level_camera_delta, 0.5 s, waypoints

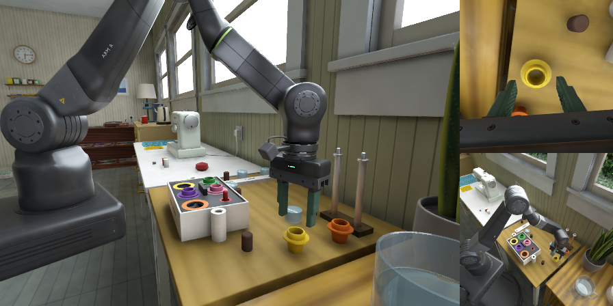R 135 217 450, 0 100 0, -66 0 75, 55. Base. Camera 298, 0 19 98, 100 1 0

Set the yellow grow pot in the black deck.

R500534500 B500500500
